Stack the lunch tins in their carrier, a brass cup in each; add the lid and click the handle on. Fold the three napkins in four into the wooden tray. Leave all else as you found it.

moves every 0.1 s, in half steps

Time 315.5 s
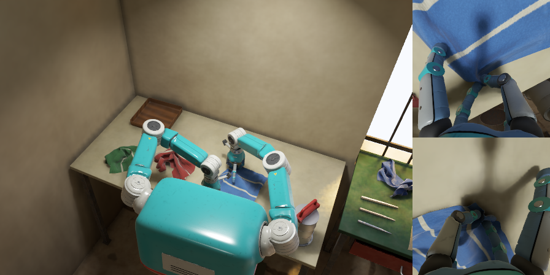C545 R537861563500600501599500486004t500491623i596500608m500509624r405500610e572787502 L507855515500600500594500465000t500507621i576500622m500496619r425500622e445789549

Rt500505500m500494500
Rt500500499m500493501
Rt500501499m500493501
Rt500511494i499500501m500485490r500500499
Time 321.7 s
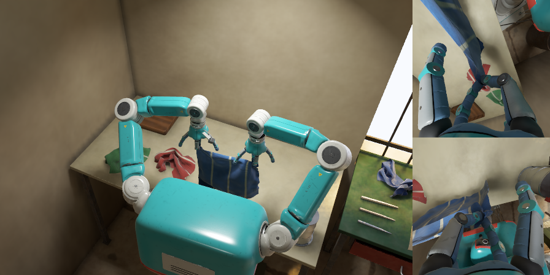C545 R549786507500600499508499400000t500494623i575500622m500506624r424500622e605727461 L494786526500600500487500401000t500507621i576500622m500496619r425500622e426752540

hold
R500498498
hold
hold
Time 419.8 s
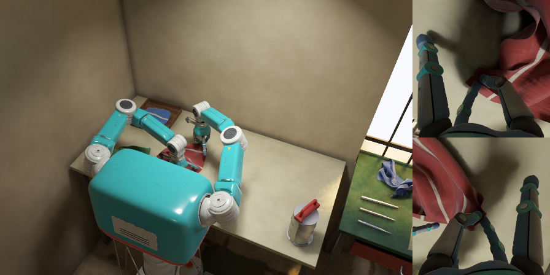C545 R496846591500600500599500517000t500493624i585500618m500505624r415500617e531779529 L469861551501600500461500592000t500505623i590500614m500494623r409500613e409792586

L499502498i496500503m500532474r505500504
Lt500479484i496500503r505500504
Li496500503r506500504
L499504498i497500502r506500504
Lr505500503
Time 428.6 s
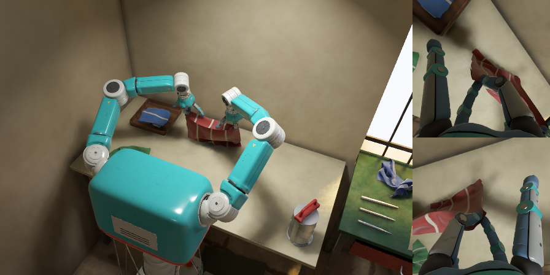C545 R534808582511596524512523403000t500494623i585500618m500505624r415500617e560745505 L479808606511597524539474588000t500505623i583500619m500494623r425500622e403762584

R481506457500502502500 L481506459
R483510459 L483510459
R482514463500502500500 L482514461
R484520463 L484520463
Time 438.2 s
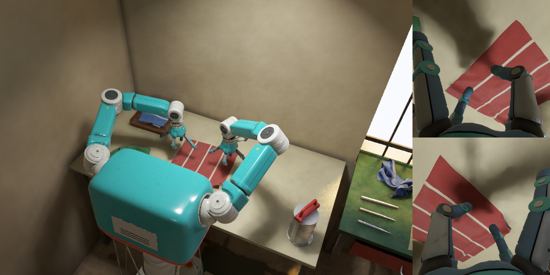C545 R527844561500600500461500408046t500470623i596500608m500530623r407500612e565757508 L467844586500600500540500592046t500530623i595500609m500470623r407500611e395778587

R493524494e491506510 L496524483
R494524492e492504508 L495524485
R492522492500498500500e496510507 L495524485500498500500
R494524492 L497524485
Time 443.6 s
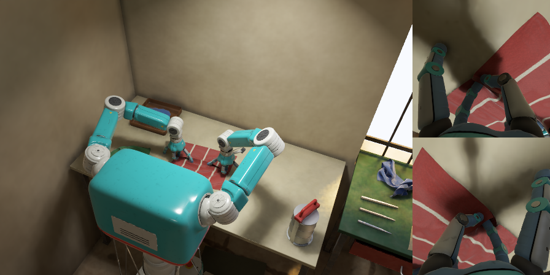C545 R525861559500600500462500407001t500496622i594500611m500511623r411500615e563766513 L465862581500600500538500592000t500507621i575500622m500495619r422500621e396788588

Ri495500504m500471478r504500503 Lr503500501
R499504498t500520485i495500504 Lr501500500
Ri495500504r501500500
Ri494500504 Lr501500500
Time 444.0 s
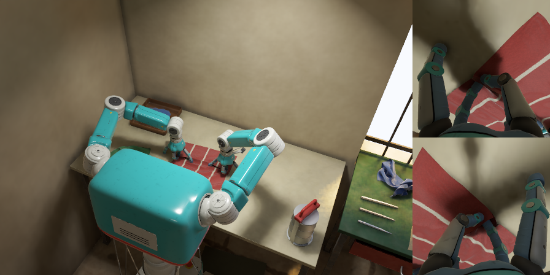C545 R525861559500600500462500407001t500497622i588500615m500511623r416500618e563766513 L465862581500600500538500592000t500507621i575500622m500495619r424500622e396788588

Ri494500504 Lr501500500
Ri494500504r498500499 L499506498
Ri494500503
Ri496500502 L498504500
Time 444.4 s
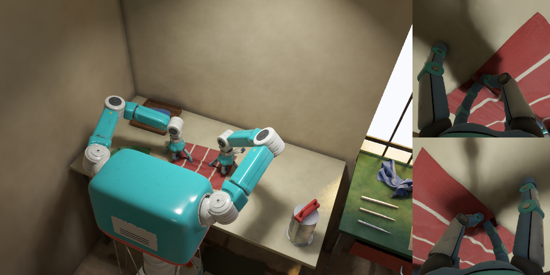C545 R525861559500600500462500407001t500497622i581500620m500511623r417500619e563766513 L465862581500600500538499592000t500507620i575500622m500495619r425500622e396788588

hold
Ri497500501
hold
Ri497500501
Ri498500501
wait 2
R499496498 L499496498
R499488498500500498500 L499488498
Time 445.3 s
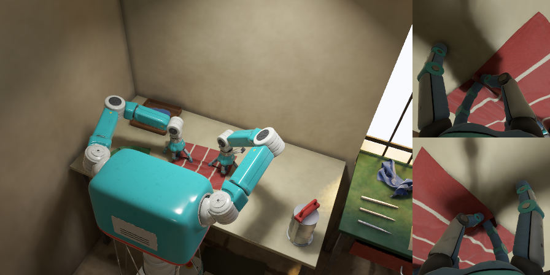C545 R525861559500600500462500407001t500497622i576500622m500511623r415500618e563766513 L465861581500600500538500592000t500508621i575500622m500495619r425500622e396788588

R500476498502500499500 L500476500502498499500
R500466498504500499500t500519486m500470477 L498466500
R499462498504500499500 L499462498504500499500
R498462500 L500460498504500499500
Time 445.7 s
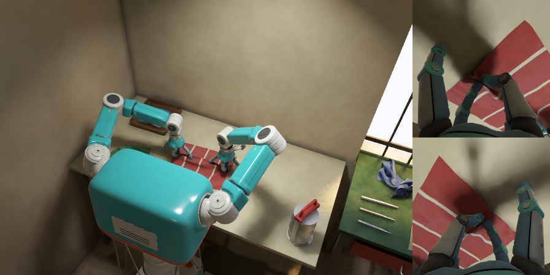C545 R525854559501600502462503407000t500497622i576500622m500511623r415500618e564761511 L465855581501600503537497593000t500508621i575500622m500495619r425500622e395785588

R498460500502500499500 L500458498504500499500
R499458498505498497500 L500460498
R499460498505498497500 L500460500502500499500
R500460500504500499500 L500460502504500499500
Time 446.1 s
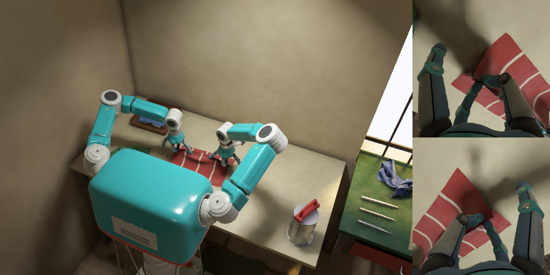C545 R525846559503600505463506407000t500497622i576500622m500511623r415500618e564756508 L466846581502600505537495593000t500508621i575500622m500495619r425500622e394780588

R501460502504502499500 L501460502504500499500
R501460502505500497500 L501460504505500497500
R501462502505500497500 L503460507505500497500
R501462504507500497500 L504462509507500497500
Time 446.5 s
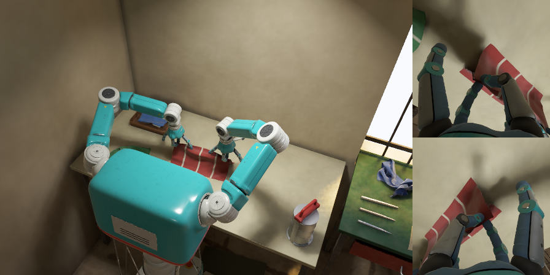C545 R525838560504600509463510408000t500497622i576500622m500511623r415500618e564752506 L466838583504600509537491592000t500508621i575500622m500495619r425500622e393775587

R503462505507502497500 L506462510507500497500
R503462505507502497500 L506462512507502497500
R503462505507500497500 L506462512507502497500
R504462507507500497500 L506462510507500497500
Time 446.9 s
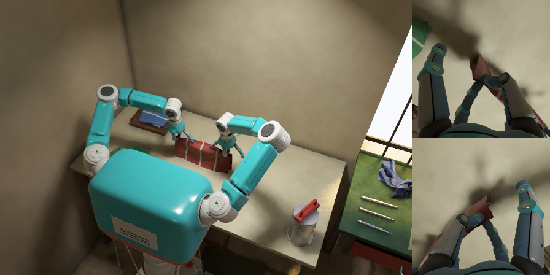C545 R526830562506599514463515409000t500497622i576500622m500511623r415500618e564747503 L468830585506599514538485591000t500508621i575500622m500495619r425500622e393771586

R504462507505502497500e492478490 L506462512507500497500
R504464509505502497500 L505464514507502497500
R506466512507500496500 L508466516507502497500
R508472516509500496500 L510472521509500496500
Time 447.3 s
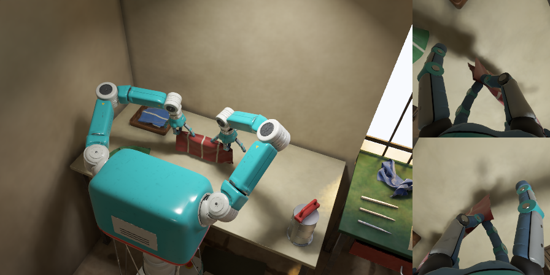C545 R528823564509598519462521410000t500498622i576500622m500510622r415500618e563743500 L470823589508598519538480590000t500508621i575500622m500495619r425500622e393768586

R510478521511502496500 L513478526512500494500
R509482523514502495500 L512482527512502494500
R513486526514500495500 L514486530514502495500e505488497
R512490527514500495500 L513490532514502495500
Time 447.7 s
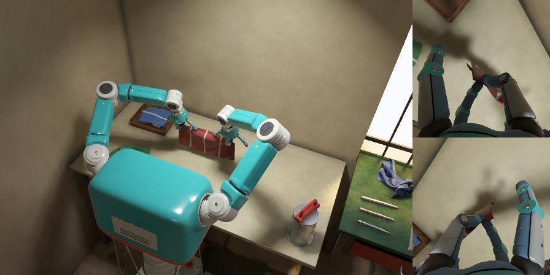C545 R530820570512595527463530412000t500498622i576500622m500510622r415500618e563742500 L473820596512595528538470588000t500508621i575500622m500495619r425500622e394766585

R511492525512502494500 L514492530511502496500
R509492523509502496500 L511494525509500496500
R507492516507500497500m500471478 L508494516507500496500
R504494509505500497500 L504494511507500497500
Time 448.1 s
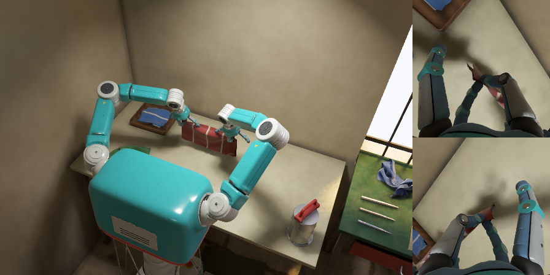C545 R532819575515593533463536415000t500497622i576500622m500510622r415500618e562742501 L475819601515593533537464585000t500508621i575500622m500495619r425500622e395766585

L501496504
R500496500502500500500 L500496500
hold
hold
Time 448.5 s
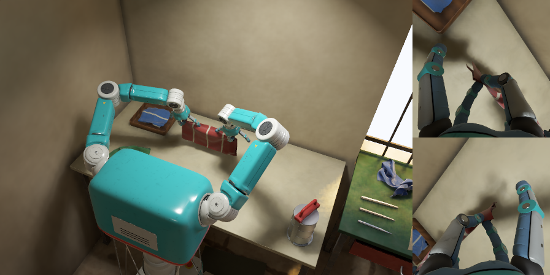C545 R533819575515593534463537415000t500497622i576500622m500510622r415500618e562742501 L475819602515593534537463585000t500508621i575500622m500495619r425500622e395766585

hold
hold
hold
hold
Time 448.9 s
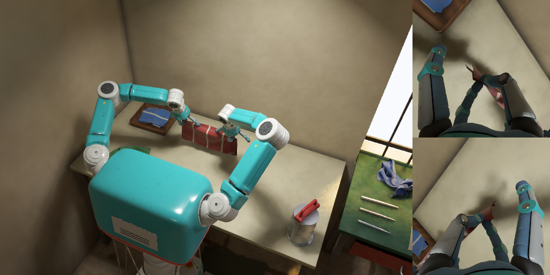C545 R533819575515593534463537415000t500497622i576500622m500510622r415500618e562742501 L475819602515593534537463585000t500508621i575500622m500495619r425500622e395766585

hold
hold
hold
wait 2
R500502502502500499500 L500502500502500499500
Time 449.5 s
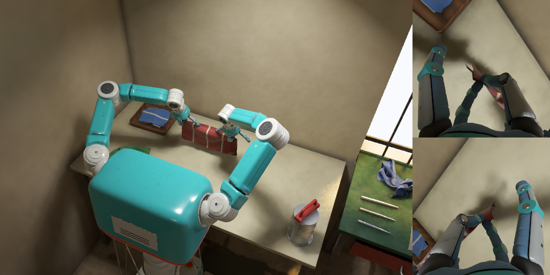C545 R533819576516593534463538415000t500497622i576500622m500510622r415500618e562742501 L475819602515593534537462585000t500508621i575500622m500495619r425500622e395766585

R501508504505500497500 L501508504
R503516505507500497500 L503514507507500497500
R504520507509500496500 L504518507509502496500
R504522507511500496500 L504522507510502494500
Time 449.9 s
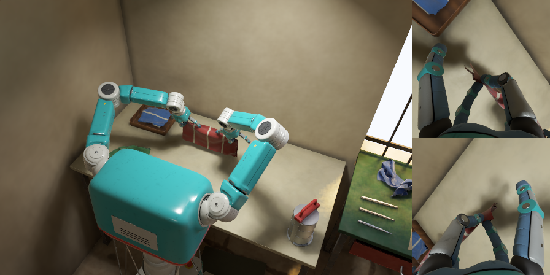C545 R534823577518590539464543417000t500497622i576500622m500510622r415500618e562743502 L476823604518590539537457583000t500508621i575500622m500495619r425500622e395767586

R503524507511500496500 L503526507510500494500
R503528505 L501526502507500497500
R500528500 L500528498
R499528498e493510513 L499528498
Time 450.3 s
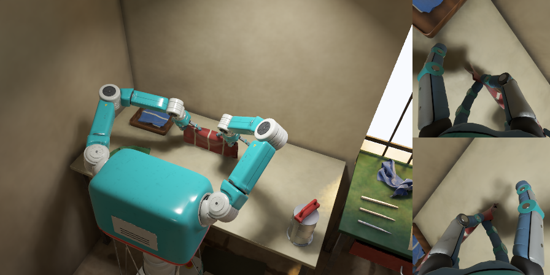C545 R534829578519588543464547419000t500497622i576500622m500510622r415500618e561746504 L477828605519589542536454581000t500508621i575500622m500495619r425500622e395771586

R497528495 L497528495
R496524491 L496526489
R495522485 L495522485
R492514480 L492512480
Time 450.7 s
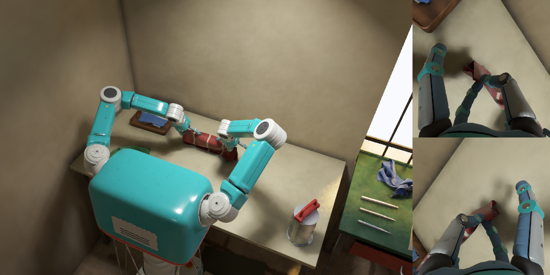C545 R533835576519588543464547419000t500497622i576500622m500510622r415500618e561748506 L476835602519589542536454581000t500508621i575500622m500495619r425500622e395774587

R487506474 L487506474
R486500470 L486502472
R486498470 L486500470
R486498470 L486498470
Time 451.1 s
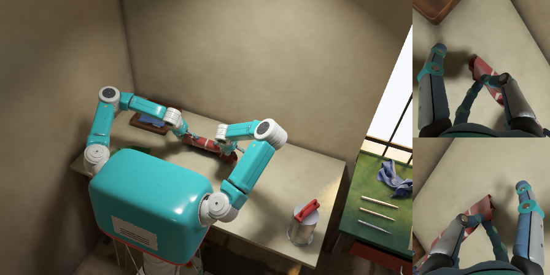C545 R530836570519588543464547419000t500497622i576500622m500510622r415500618e561747505 L473836596519589542536454581000t500508621i575500622m500495619r425500622e393775587

R486500470 L486500470
R488502471e495490497 L486502470
R488504473 L488504471
R488508473 L487508474e498496500
